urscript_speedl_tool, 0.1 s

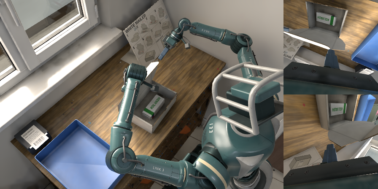R 102 1001 972, -55 73 -40, -28 -62 -74, 0. L -40 886 672, -10 93 36, -58 24 -78, 0. Base. Camera 1185, 0 81 59, 100 0 0

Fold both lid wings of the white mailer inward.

speedl(in_tool([-0.001, 0.005, 0.005, 0.00, 0.00, 0.00]), a=5) # right
rq_move(245) # right
speedl(in_tool([-0.011, 0.153, 0.013, 0.70, -0.03, 0.01]), a=5) # left
rq_move(255) # left
set_base([0.000, 0.000, 0.00])
